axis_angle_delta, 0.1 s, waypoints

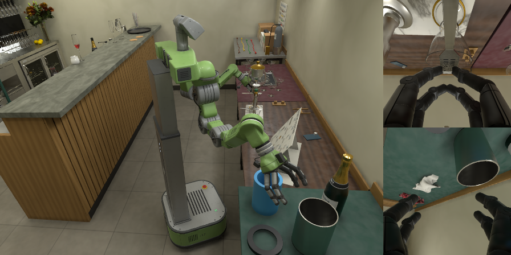R 158 -814 372, 26 -66 -71, 93 38 0, 99, tips 19 -58 147, 18 58 147, -18 58 147, -18 -58 147. L 689 330 182, 65 -38 -65, 50 87 0, 11, tips 18 13 147, 18 -14 147, -18 -6 145, -18 6 146. Base. Camera -289 -1297 1022, 21 82 -53, 95 -29 -7

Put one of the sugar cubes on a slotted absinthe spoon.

right position: -0.1 0.1 0.0; rotation: -0.48 0.24 0.84 0.4; gripper: 10.0; thumb: 0.0 0.0 0.0; index: 0.0 0.0 0.0; middle: 0.0 0.0 0.0; ring: 0.0 0.0 0.0
left position: 0.0 0.0 0.1; rotation: 0.83 0.49 0.27 0.6; gripper: 0.0; thumb: 0.0 -1.0 -0.4; index: 0.0 1.6 -0.7; middle: 0.0 1.0 -0.5; ring: 0.0 -1.1 -0.5
base: 0.0 0.0 0.0
